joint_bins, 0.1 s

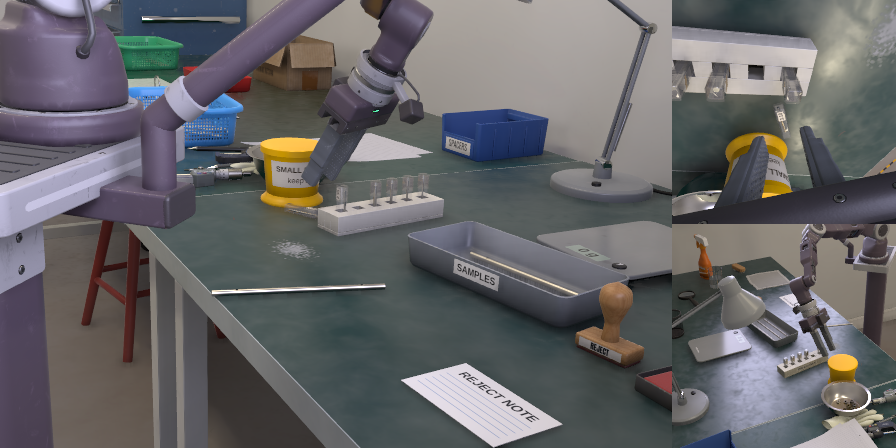R joints 38 78 55 68 -31 48 -71, 645 -49 71, 15 48 -86, -95 30 0, 36. Camera -509 -431 373, 91 28 -30, 31 -95 4

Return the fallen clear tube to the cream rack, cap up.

126 131 126 127 127 124 129 64
